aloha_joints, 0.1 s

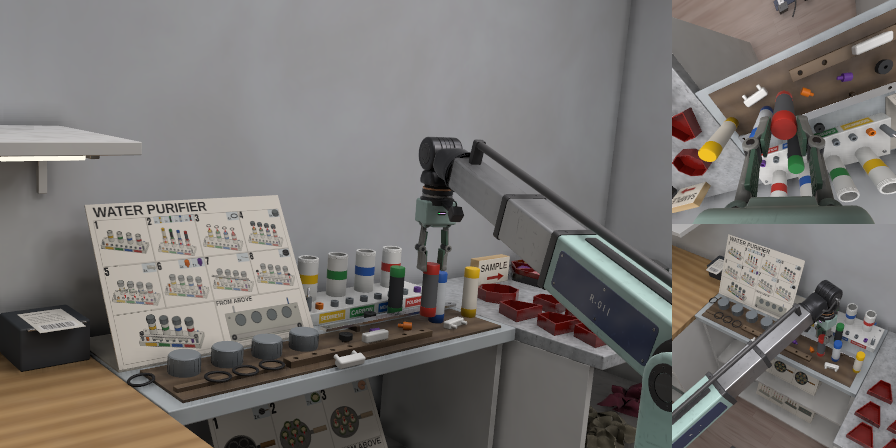R joints 19 105 135 175 0 -105 2, 755 -237 148, 0 0 -100, 35 94 0, 33. Torso joints 546. Base. Camera -327 943 495, 75 -64 -17, -64 -77 6
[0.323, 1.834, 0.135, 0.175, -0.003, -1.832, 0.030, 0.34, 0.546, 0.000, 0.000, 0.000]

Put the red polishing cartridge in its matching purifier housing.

[0.326, 1.912, 0.153, 0.193, -0.003, -1.912, 0.027, 0.00, 0.546, 0.000, 0.000, 0.000]
